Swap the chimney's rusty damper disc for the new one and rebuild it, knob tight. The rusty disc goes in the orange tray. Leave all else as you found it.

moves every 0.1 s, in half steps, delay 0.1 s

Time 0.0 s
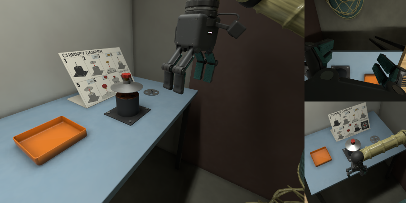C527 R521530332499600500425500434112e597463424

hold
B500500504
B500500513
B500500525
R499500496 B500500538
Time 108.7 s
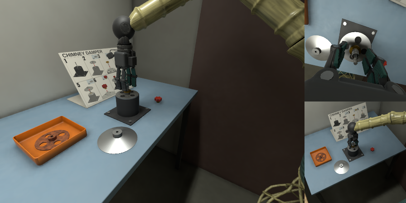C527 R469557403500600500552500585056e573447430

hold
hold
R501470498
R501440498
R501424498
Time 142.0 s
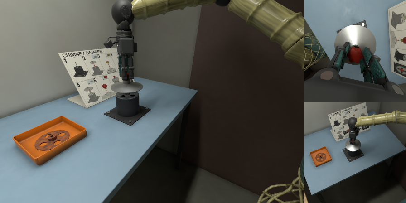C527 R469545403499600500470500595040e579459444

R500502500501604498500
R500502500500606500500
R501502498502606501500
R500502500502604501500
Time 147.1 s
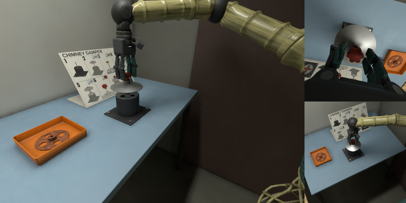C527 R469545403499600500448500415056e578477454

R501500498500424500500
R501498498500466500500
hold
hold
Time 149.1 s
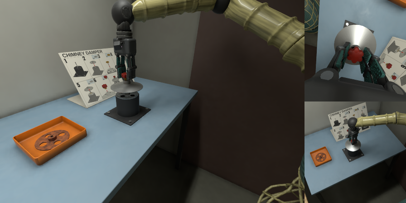C527 R469545403499600500418499557039e578465448

R499500497500608500500e500462475
R499500497500606500500
R499500497502606501500
R499500497502608501500
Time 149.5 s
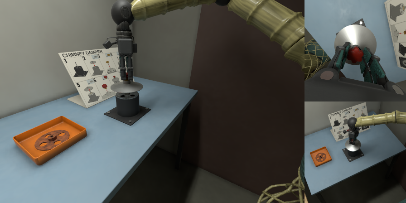C527 R469545403500600500485500599039e578458443

R499500497502608501500
R498500499502606501500
R498500499502606501500
R498500499502608501500e495454452
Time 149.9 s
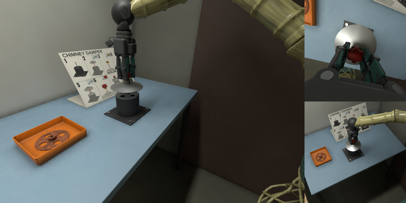C527 R469545403499600500561501579039e578450437

R498500499500608500500
R499500497500606500500
R499500497502606501500
R499500497503608499500
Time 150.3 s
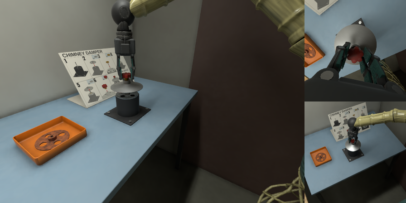C527 R469545403499600499599501510039e577441427

R499500497503608499500e488456429
R499500497500606500500
R499500497500606500500
R498500499502578501500
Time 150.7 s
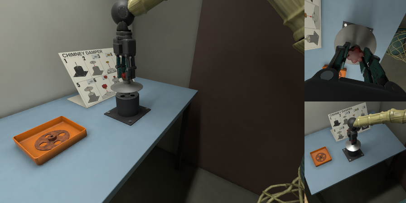C527 R469545403499600500576500435039e575432413

R499500497503536499500
hold
hold
R500500500500500500500
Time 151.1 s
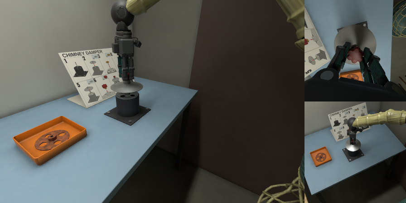C527 R469546403500600500547500412039e573429406

hold
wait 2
R499500497502488501517
R499500497502474501500
R501500498500440500500
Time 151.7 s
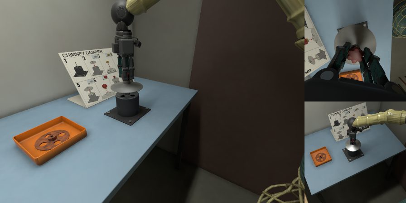C527 R469546403500600500550500413040e573429407

R500500500500408500500
R501500503500394500500
R500500500500390500500
R501500498498390499500
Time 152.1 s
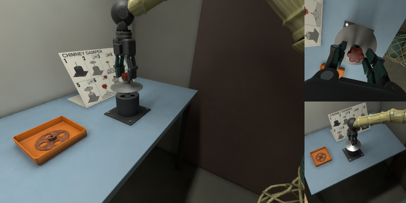C527 R469546403500600501590501457056e576435418

R501500498498390499500e505542554
R500500500500390500500
R501500498500392500500
R501500498500392500500
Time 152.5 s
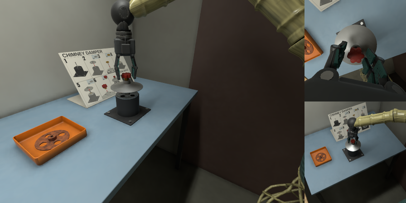C527 R469546403500600500592500539056e577444430

R500500500500390500500
R500500500500390500500
R501500498500392500500
R501500498500394500500
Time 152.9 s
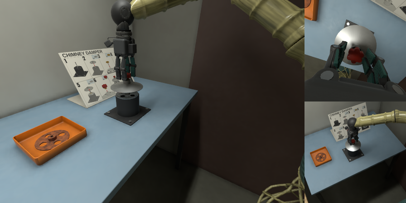C527 R469545403499600500534500594056e578454440

R501500498500394500500
R500500500498396499500
R500500500501396498500
R501500498500396500500
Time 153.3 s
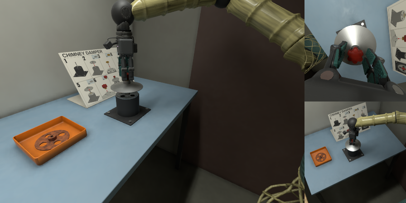C527 R469545403499600500456500590056e578462446

R499498497500396500500
R500500500500396500500
R501500498500396500500
R501500498500396500500
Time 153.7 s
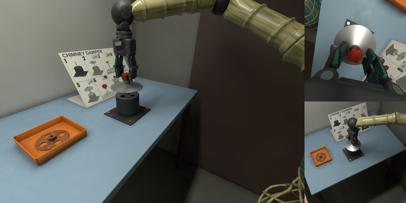C527 R469545403499600500405499532056e578468450

R501498498501396498500
R500500500501396498500
R500500500500396500500
R501500498500396500500
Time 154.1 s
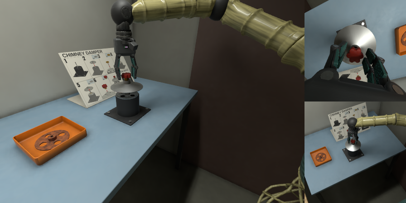C527 R469545403500600500411500455056e578474452

R501498498500396500500
R501500498500396500500
R500500500500396500500
R500498500500408500500
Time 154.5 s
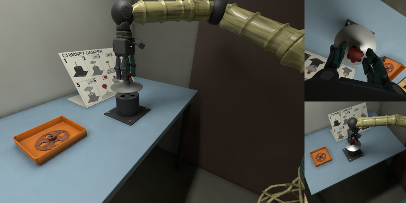C527 R469545403499600500469500405056e577479455

R501500498500448500500
R501500498500484500500
hold
hold
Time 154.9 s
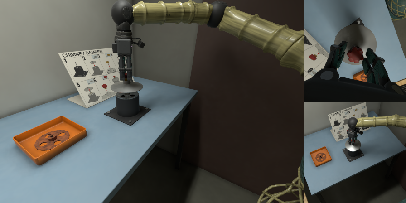C527 R469545403499600500512500401056e577481455

R501500498500500500464
hold
hold
hold
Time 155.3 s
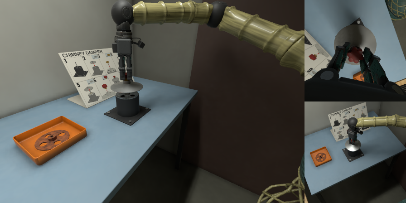C527 R469545403499600500512500401039e577481455

hold
hold
R498500499500544500500
R498500499500588500500
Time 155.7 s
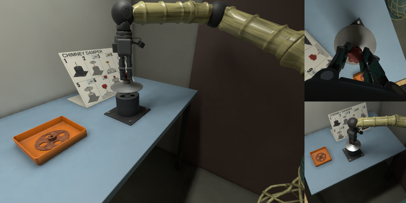C527 R469545403499600500508500400037e577481455

R498500499500602500500
R498500499500602500500
R498500499500604500500
R498500499500606500500
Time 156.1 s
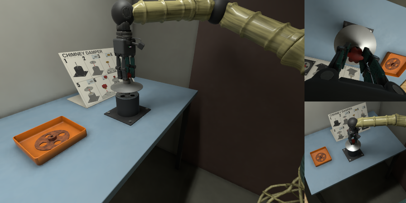C527 R469545403499600500437500422037e578477454

R498500499500604500500
R498500499500604500500
R498500499500604500500
R498500499500604500500
